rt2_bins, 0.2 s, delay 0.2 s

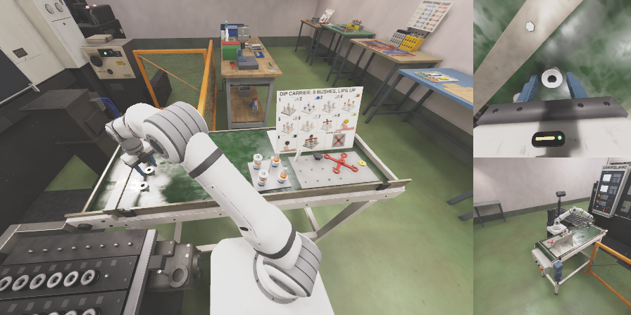R 479 496 30, 0 -1 -100, 80 -60 0, 54. Base. Head -6 48. Camera 2 143 597, 66 -7 -74, -10 -100 0

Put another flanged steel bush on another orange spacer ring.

0 128 128 128 128 128 128 131 128 128 128 128 128
